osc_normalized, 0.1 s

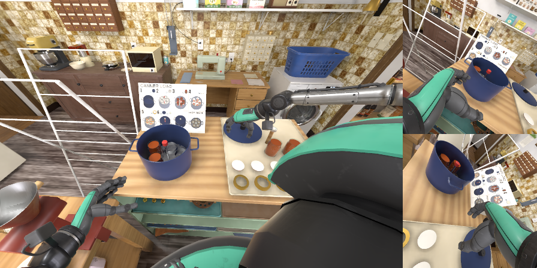R 365 -418 199, 9 -13 -99, 86 51 1, 72, tips 15 3 125, 24 90 126, 6 90 126, -10 40 66, -22 39 60. L 355 58 174, 13 -87 -47, -99 -14 -1, 90, tips 15 6 124, 21 -99 126, 4 -100 125, -12 -100 122, -28 -100 105. Base. Head -32 42. Camera 77 -43 599, 62 -39 -68, -52 -85 1

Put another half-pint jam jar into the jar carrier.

[-0.075, -0.173, -0.006, -0.015, -0.020, -0.002, -0.51, 0.000, 0.000, 0.000, 0.000, 0.000, 0.000, 0.000, 0.000, 0.000, 0.000, 0.000, 0.000, 0.000, 0.000, 0.000, 0.000, 0.000, 0.000, 0.000, 0.000, 0.000, -0.88, 0.000, 0.000, 0.000, 0.000, 0.000, 0.000, 0.000, 0.000, 0.000, 0.000, 0.000, 0.000, 0.000, 0.000, 0.000, 0.000, 0.000, 0.000, 0.000, 0.000]
